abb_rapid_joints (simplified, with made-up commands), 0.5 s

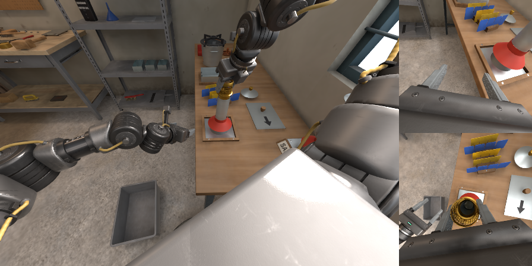R joints -17 136 30 134 -56 9 -9, 454 -364 228, 42 -5 -91, -12 -99 0, 50. L joints 78 1 -88 103 -45 -44 -68, 498 -192 56, 46 -66 -59, -82 -57 0, 83. Torso joints 632. Base. Camera 116 -41 503, 55 -34 -77, -53 -85 0
T_ROB_R: MoveAbsJ [-16.9,136.5,30.4,133.9,-55.5,9.3,-8.6], v10, fine, tool0;
T_ROB_R: g_MoveTo 49.8;
T_ROB_L: MoveAbsJ [78.0,0.8,-88.4,102.9,-44.7,-44.3,-67.9], v10, fine, tool0;
T_ROB_L: g_MoveTo 83.3;
Set_torso [631.5];
Set_base [0.0,0.0,0.0];

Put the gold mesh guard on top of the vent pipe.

T_ROB_R: MoveAbsJ [-19.3,136.0,29.7,135.2,-54.6,5.6,-7.9], v40, fine, tool0;
T_ROB_R: g_MoveTo 46.0;
T_ROB_L: MoveAbsJ [78.0,0.7,-88.4,102.8,-44.7,-44.2,-68.1], v10, fine, tool0;
